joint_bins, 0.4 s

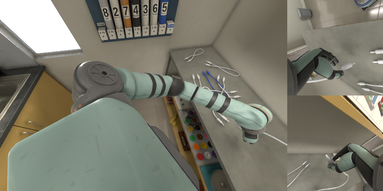R joints 128 35 -115 58 -116 112 -104, 600 -163 1330, 18 6 -98, 31 -95 0, 3, tips 14 28 104, 13 49 104, 6 38 53. L joints 62 5 -60 73 64 -65 -64, 498 -162 986, 79 -18 -58, 53 69 50, 26, tips 13 -20 105, 18 -58 105, 4 -59 105. Torso joints 360. Base. Head 54 57. Camera 50 55 1477, 29 44 -85, 80 -59 -3

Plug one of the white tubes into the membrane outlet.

128 128 128 128 128 128 128 2 128 128 128 128 128 128 128 128 128 127 130 128 134 127 126 131 83 128 128 128 128 128 128 128 128 128 128 128 128 128 128 128
